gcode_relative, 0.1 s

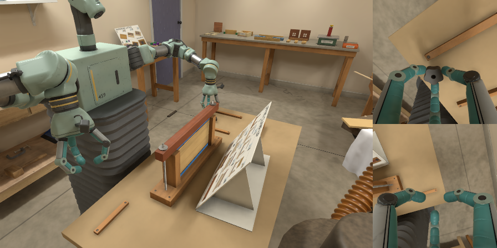R 394 -358 269, 29 -11 -95, -69 -72 -12, 40, tips 0 -28 132, 24 13 133, -24 14 133. L 321 539 43, 1 0 -100, 100 0 1, 34, tips 0 24 147, 24 -14 147, -21 -12 147. Base. Camera 837 -619 651, -44 75 -50, 86 50 0

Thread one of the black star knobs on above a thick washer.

T1 G91 G1 X0.0 Y0.0 Z0.0 A0.0 B0.0 C0.0 S40.0
T2 G91 G1 X0.5 Y-0.4 Z0.5 A0.0 B0.0 C0.0 S19.7
